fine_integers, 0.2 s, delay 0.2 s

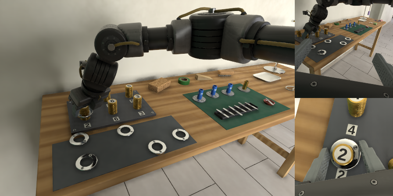R 721 -425 43, 51 -19 -84, -35 -94 0, 54. L 547 79 242, -17 -98 -7, -98 18 -11, 110. Camera 369 -23 394, 26 -82 -51, -94 -34 6
72089,-42536,4311,28798,-5241,8426,5376,54673,7920,24157,10624,-14191,11360,11000

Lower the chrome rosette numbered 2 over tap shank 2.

72098,-42524,2375,28798,-5224,8453,4477,54635,7935,24184,10618,-14193,11364,11000
